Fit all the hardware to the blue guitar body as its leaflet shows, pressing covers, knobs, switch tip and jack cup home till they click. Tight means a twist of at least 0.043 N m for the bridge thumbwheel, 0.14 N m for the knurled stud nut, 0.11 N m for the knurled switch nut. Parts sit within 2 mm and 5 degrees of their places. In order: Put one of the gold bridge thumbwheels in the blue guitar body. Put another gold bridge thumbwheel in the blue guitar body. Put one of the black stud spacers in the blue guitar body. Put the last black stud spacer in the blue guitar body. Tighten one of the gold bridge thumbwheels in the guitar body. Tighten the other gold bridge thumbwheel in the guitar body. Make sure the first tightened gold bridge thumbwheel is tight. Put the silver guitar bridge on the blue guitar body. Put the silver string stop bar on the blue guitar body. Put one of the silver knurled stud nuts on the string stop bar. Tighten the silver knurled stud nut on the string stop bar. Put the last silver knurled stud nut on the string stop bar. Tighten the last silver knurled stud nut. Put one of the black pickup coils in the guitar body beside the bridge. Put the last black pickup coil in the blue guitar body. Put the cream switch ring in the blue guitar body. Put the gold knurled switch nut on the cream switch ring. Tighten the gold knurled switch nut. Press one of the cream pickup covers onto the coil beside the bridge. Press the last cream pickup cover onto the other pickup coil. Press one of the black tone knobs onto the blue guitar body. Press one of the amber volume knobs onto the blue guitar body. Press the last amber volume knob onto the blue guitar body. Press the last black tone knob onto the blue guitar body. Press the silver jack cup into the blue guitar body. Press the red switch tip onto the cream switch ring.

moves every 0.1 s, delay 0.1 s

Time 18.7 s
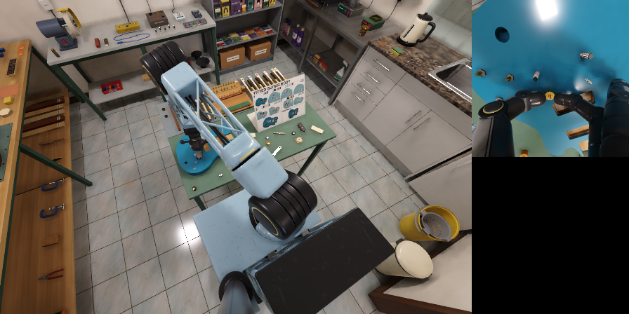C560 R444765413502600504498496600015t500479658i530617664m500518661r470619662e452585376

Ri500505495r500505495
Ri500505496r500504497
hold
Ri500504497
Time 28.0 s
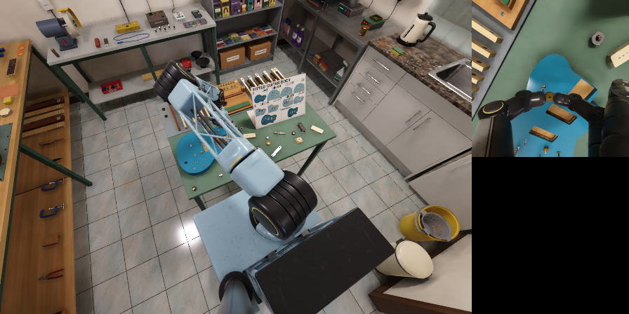C560 R468756455503600498585496448011t500480657i530616664m500515660r470615664e448603379

R443498453500498500500
R444500454500498500500e467490461
R447504457499498500500e470498464
R454508464499498500500e476502470
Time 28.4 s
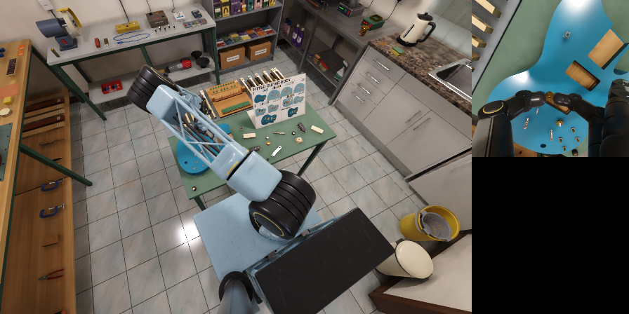C560 R445756437503600499587497450011t500480657i530616664m500515660r470615664e435598364

R467512473500498501500e483507480
R482513485e491508490
R493511493e497507498
R499506499e501504503
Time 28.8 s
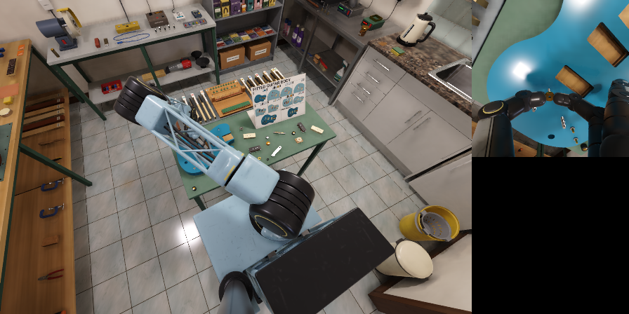C560 R436761429503600499588497452011t500480657i530616664m500515660r470615664e430601358

R500502500
hold
hold
R501500501
R501501501499500500500
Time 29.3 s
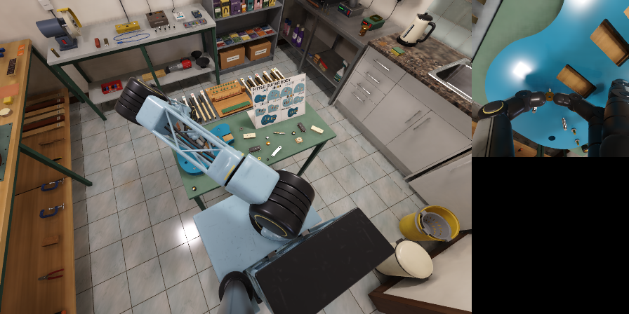C560 R436761429502600499588497452011t500480657i530616664m500515660r470615664e431601358

R501501501
R501502501
R501503500
hold
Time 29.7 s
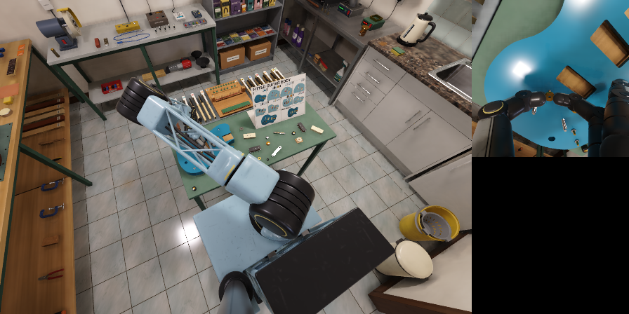C560 R436762429503600498588497452011t500480657i530616664m500515660r470615664e431602359

R500502500
hold
R500502500
hold
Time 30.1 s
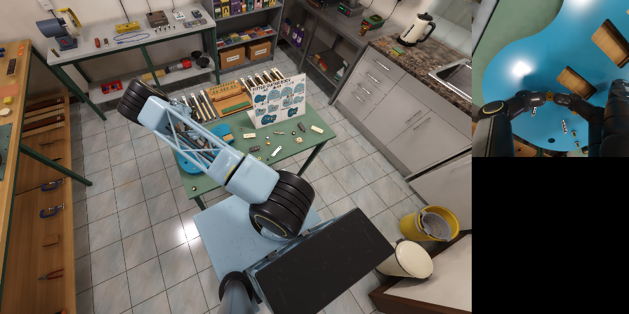C560 R436763429502600498588497452011t500480657i530616664m500515660r470615664e431603359

R500502500
R500502500
R500504500
R500504500
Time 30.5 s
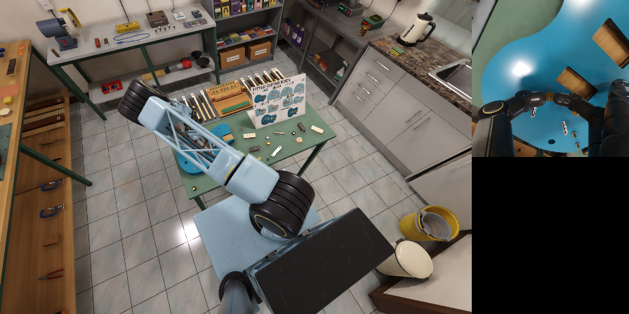C560 R436764429502600498588497452011t500480657i530616664m500515660r470615664e431604359

R500504500
R500503500
hold
R500500500
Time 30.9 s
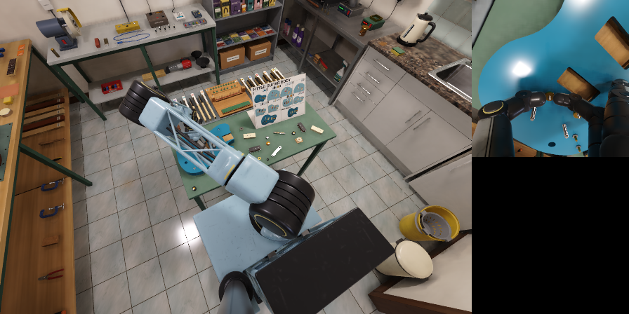C560 R436765429502600498588497452011t500481657i530616664m500515660r470615664e431605360

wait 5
Rt500501500i500504497
Ri500502499m500499500
Rt500499500i500501500m500501500
Ri500499501
hold
Rt500498500m500502500
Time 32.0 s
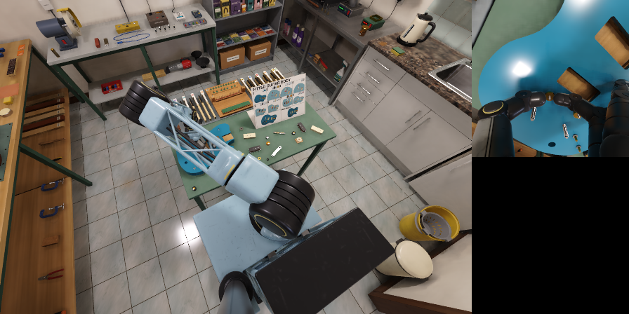C560 R436765429502600498588497452014t500479657i530617664m500516660r470615664e431605360

Rm500502500
Rt500499500i500503498m500503500r500504498
Ri500505496r500507495
Ri500506495r500507495
Rr500505496
Ri500504496r500503497
hold
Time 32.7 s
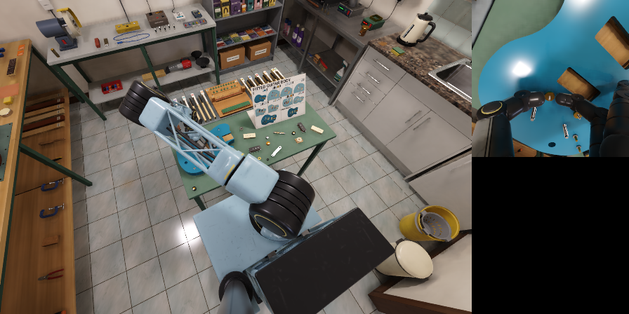C560 R436765429502600498588497452017t500479657i530622659m500519660r470624658e431605360

Ri500502498r500501499
R501496499i500505496r500505496
R501490499500499500500r500505496
R509485496500492500500i500503497
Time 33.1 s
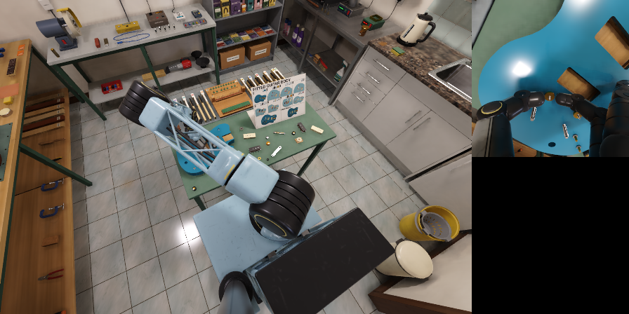C560 R436764429502600498588497452017t500478657i530623658m500519660r470623658e431603359

R521483491500482500500
R534487487500473500500e524464519
R538491486500469500500e534463528
R540494485499467500500e538467530
